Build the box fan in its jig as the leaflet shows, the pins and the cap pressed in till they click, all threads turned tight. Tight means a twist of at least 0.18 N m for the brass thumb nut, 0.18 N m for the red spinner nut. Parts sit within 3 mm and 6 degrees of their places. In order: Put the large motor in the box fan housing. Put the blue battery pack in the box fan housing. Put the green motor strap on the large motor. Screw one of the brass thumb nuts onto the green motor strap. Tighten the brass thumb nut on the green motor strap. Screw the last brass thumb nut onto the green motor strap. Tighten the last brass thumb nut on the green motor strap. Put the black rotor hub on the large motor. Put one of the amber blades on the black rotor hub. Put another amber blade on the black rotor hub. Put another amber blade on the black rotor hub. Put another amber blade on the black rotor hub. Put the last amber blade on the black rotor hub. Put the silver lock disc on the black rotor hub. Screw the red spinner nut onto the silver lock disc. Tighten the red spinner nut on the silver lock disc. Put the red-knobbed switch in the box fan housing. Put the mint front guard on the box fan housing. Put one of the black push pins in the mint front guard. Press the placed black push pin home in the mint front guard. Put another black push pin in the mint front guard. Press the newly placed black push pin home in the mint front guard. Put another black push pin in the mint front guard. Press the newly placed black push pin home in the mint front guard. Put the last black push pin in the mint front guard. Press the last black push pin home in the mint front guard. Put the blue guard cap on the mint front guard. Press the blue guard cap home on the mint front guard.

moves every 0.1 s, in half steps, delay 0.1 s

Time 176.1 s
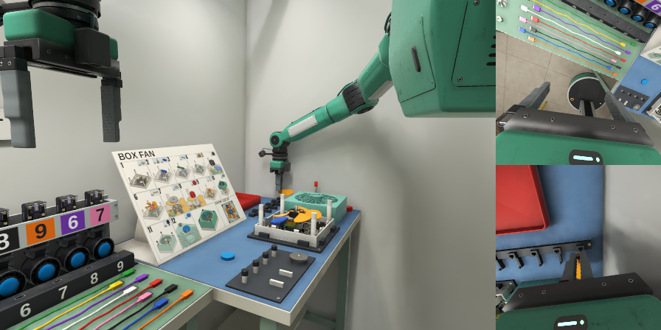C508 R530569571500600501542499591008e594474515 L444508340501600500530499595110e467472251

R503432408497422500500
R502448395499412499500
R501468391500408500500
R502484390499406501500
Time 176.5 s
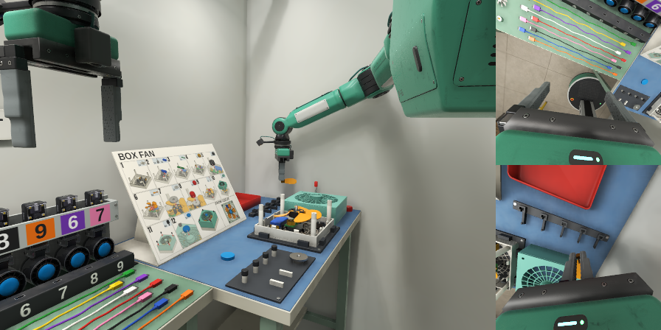C508 R531556554500600501491499600008e606461516 L444508339500600500530499595110e467472251

R502494390497406500500
R502498390499406499500
R502498390500406500500
R501498388499406501500
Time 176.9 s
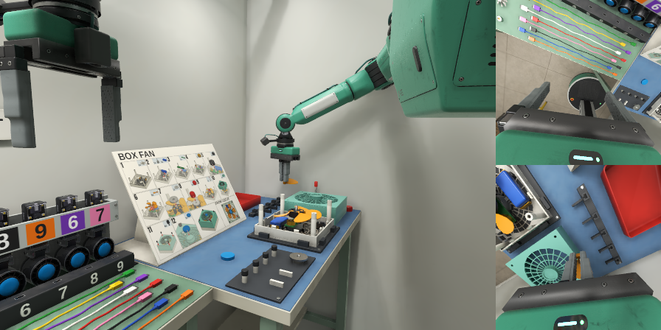C508 R531554532500600501431500572008e611455516 L444508339500600500530499595110e467472251

R502498390497406500500
R502498393500408500500
R502496390500406500500
R502498393500408500500
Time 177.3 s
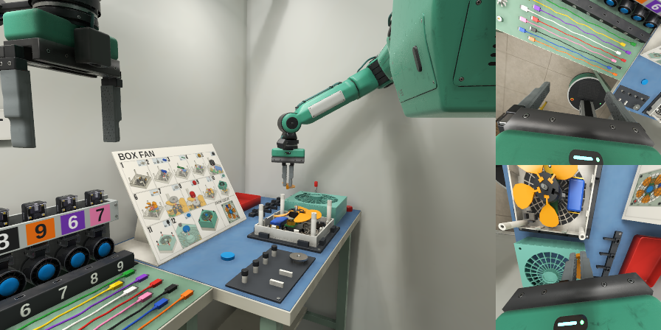C508 R531554510500600500401500513008e612454516 L444508339500600500530499595110e467472251

R502500395499412501500
R502506404499418501500
R504516424500434500500e477530502
R503526443500452500500
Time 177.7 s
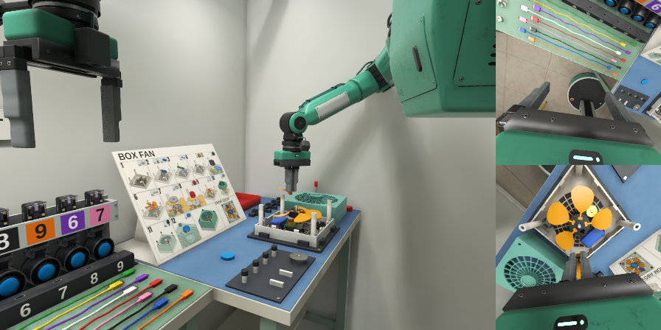C508 R531555488500600500413500451008e610458516 L444508339500600500530499595110e467472251

R500528467500472500500
R502526482500486500500
R502516493500496500500
R502506496
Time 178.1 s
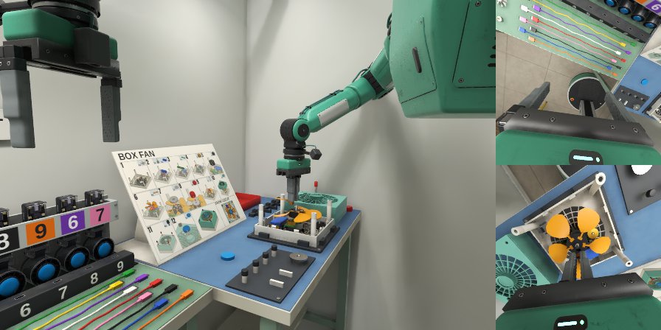C508 R531560481500600500427500432008e606464516 L444508339500600501530499595110e467472251

R501500499
hold
hold
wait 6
R501506499500498500500
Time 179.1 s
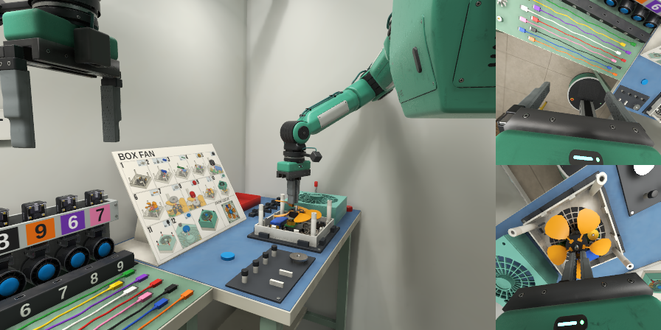C508 R531561480500600500427500431008e606464516 L444508339500600501530499595110e467472251

R503512497500496500500
R503514497500496500500
R503510497
R501512499
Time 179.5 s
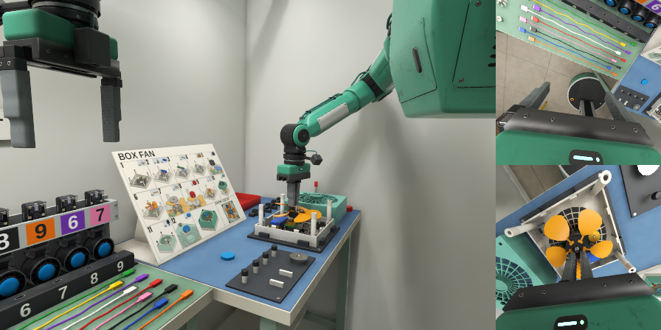C508 R531564480500600500429500430008e605465515 L444508339500600501530499595110e467472251

R501514499
R501510499
hold
hold
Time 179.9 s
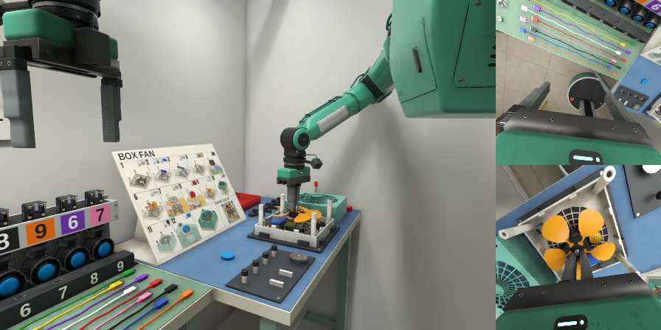C508 R531566480500600500429500430008e605467515 L444508339500600501530499595110e467472251

R501498499500500500510
hold
hold
hold
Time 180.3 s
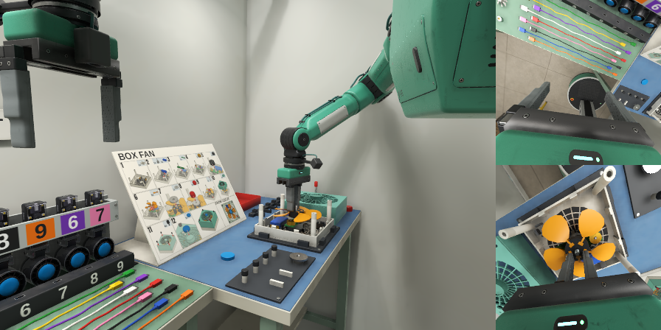C508 R531566480500600500429500430018e605467515 L444508339500600501530499595110e467472251

R501496499
R501488499
R502478496
R500466492
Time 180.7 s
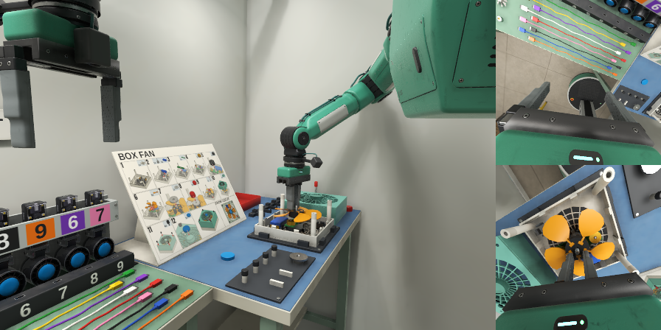C508 R531565480500600500429500430018e605466515 L444508339500600500530499595110e467472251

R499460484500500500540
R500464467
R498476445500502500500
R495488418500504500500
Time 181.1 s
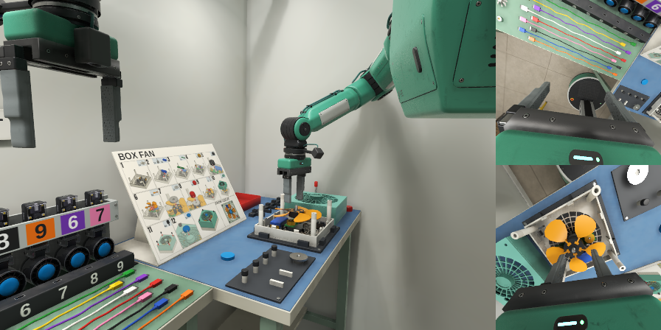C508 R531558476500600500429500430058e606464516 L444508339500600500530499595110e467472251

R492498399500504500500
R491510386500504500500
R491522381500504500500
R493538379500506500500
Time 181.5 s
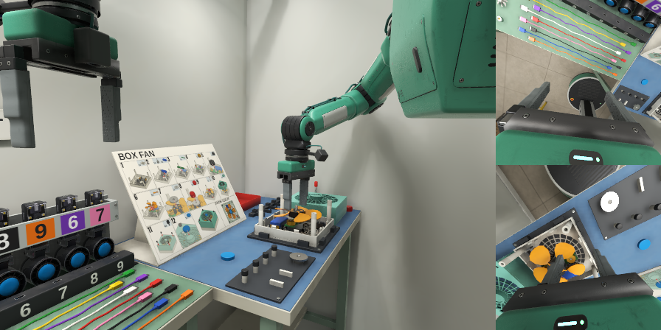C508 R529559455500600500427500432058e598476514 L444508339500600500530499595110e467472251

R494552384
R493560398501504501500
R495560418
R498548442500502500500
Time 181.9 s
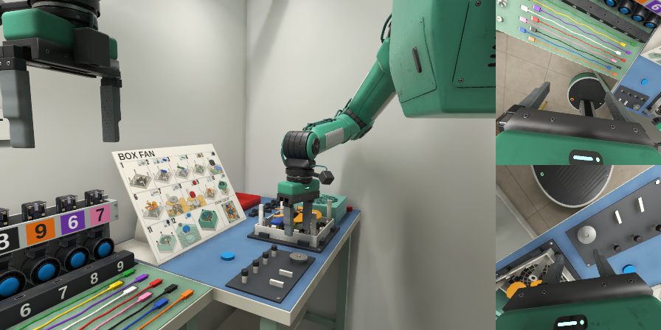C508 R527570432500600501424500435058e585497505 L444508339500600501530499595110e467472251

R499532469500502500500
R501518486
R500510494
R501502499
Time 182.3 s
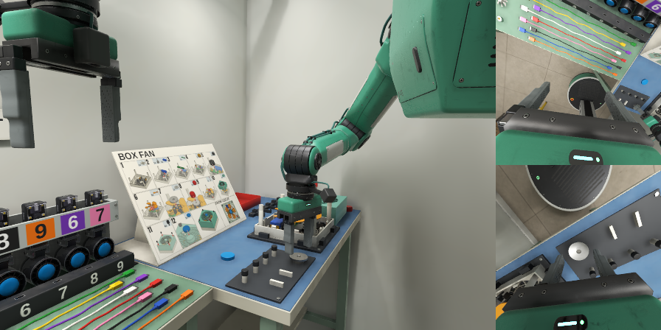C508 R527577426500600501424501435058e581506499 L444508339500600501530499595110e467472251

hold
hold
R501498499
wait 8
R501500501
hold
hold
hold
R503508500
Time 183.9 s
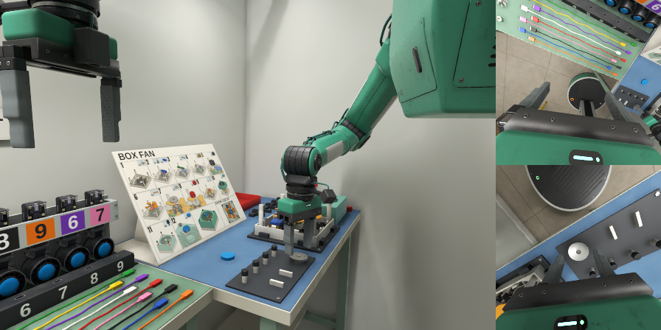C508 R527577426500600501424500435058e581506499 L444508339500600501530499595110e467472251

R503516500
R503520497
R501518499
R501510499
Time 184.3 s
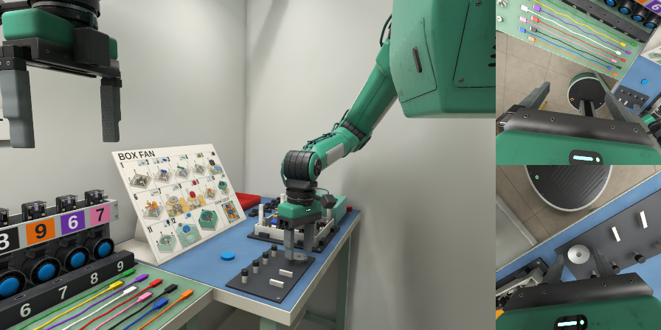C508 R527580426500600501424500435058e582507498 L444508339500600501530499595110e467472251

hold
hold
R503500500500500500460
R503500500500500500460
R501500499500500500460
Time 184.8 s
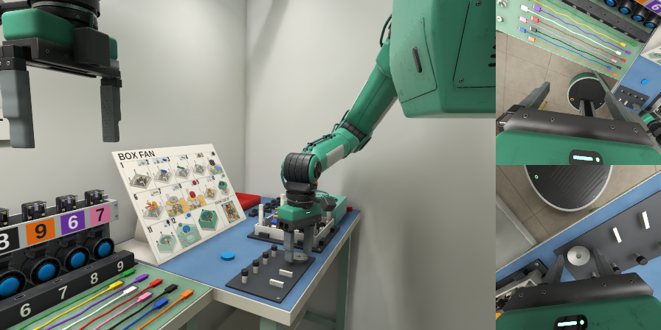C508 R527581426500600501424500435048e582508498 L444508339500600501530499595110e467472251

R501498499500500500490
R501498499500500500490
R503500500500500500490
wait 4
R501490501
R501478504
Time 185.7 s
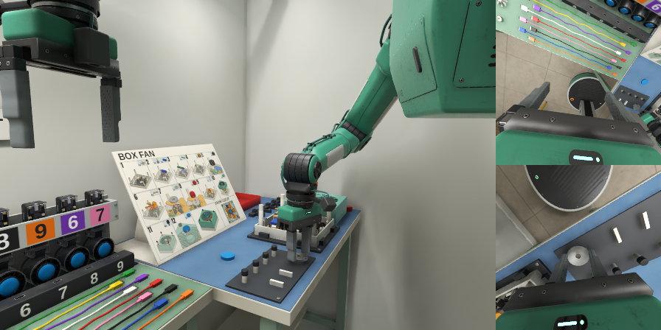C508 R527581426500600500424501435041e582508498 L444508339500600501530499595110e467472251

R504458516
R506440533
R509426560
R512422581
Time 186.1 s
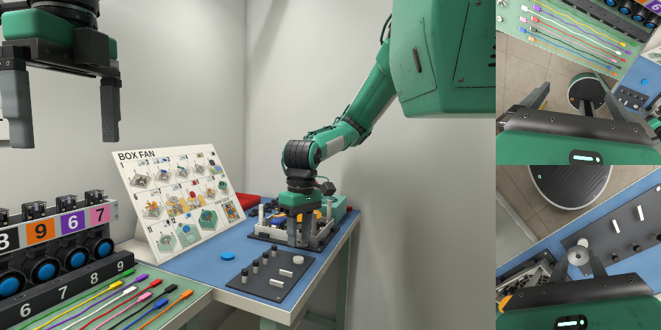C508 R527572431500600500424500435041e583503501 L444508339501600501530499595110e467472251

R515430600
R516446610
R517466614
R516482615
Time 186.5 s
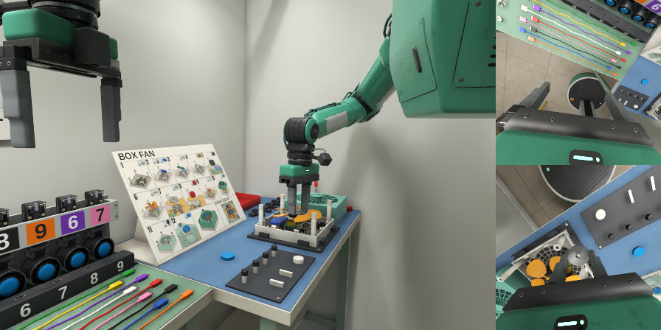C508 R530559452500600500424500435041e594483512 L444508339500600501530499595110e467472251

R515496605
R511504593
R510510570
R509512549
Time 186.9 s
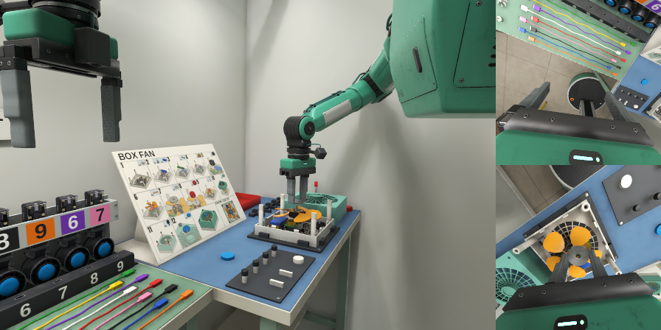C508 R533558473500600500424500435041e605466515 L444508339500600501530499595110e467472251

R507510526
R504506510
R501500501
hold
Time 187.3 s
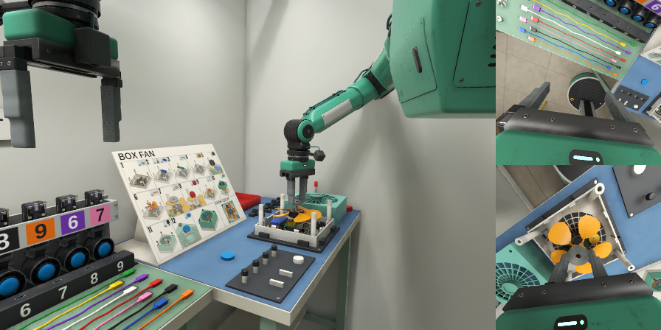C508 R534560478500600500424500435041e607463516 L444508339500600501530499595110e467472251

R501498499
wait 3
R501498499499500501500
hold
R501498499
hold
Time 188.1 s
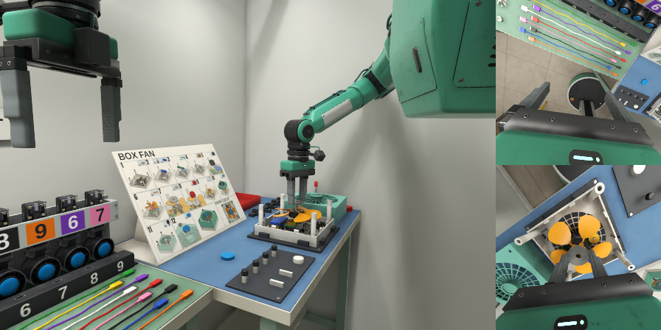C508 R534560479500600500424500435041e608463516 L444508339500600501530499595110e467472251

hold
hold
hold
R502498496
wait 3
R501504499
R499510499
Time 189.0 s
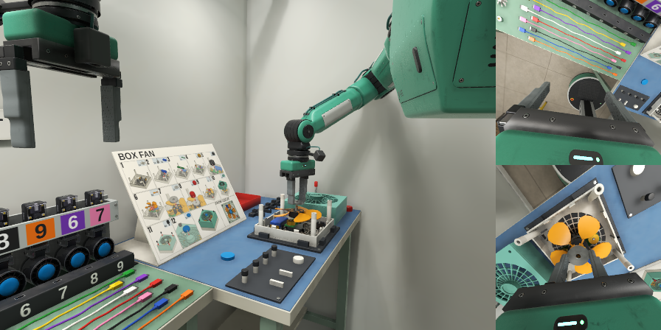C508 R533560478500600500424500435041e607463516 L444508339500600501530499595110e467472251

R499512499
R501510499
R501512499
R501512499
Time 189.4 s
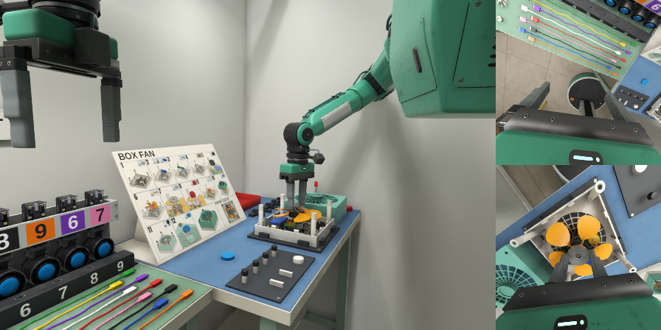C508 R533563478500600500424500435041e607465515 L444508339500600501530499595110e467472251

R500514497
R501512499
R501508499
hold
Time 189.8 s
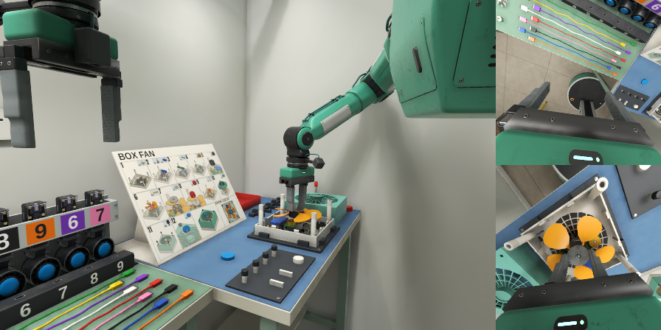C508 R533566478500600500424500435041e606466515 L444508339500600501530499595110e467472251

hold
R501498499500500500512
hold
hold
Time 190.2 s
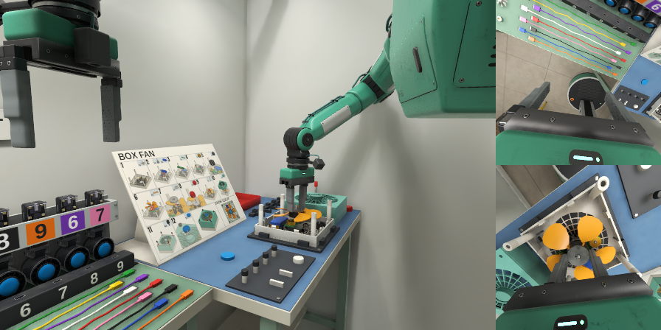C508 R533566478500600500424500435052e606467515 L444508339500600501530499595110e467472251

hold
hold
R501490499
R501480499500502500500
R507470505501512499500
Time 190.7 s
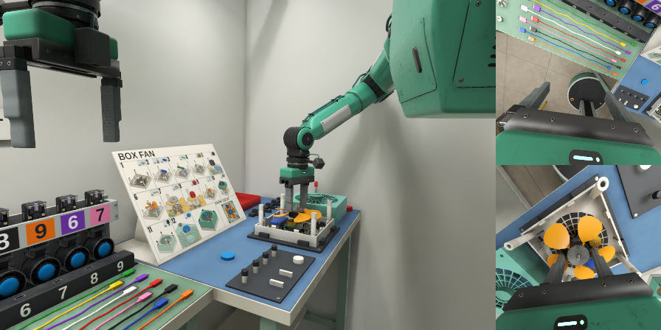C508 R533565478500600500424500435053e606466515 L444508339500600501530499595110e467472251

R515464511501524499495
R525470521501544499500
R534482531503564500500
R542492540504580499500
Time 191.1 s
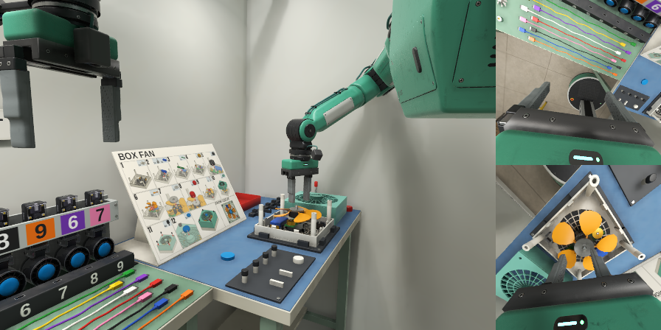C508 R537559482501600501411501455048e609460516 L444508339500600501530499595110e467472251

R547496546504590499500
R549498548506594500500
R550498549506596500500
R550498549506596500500
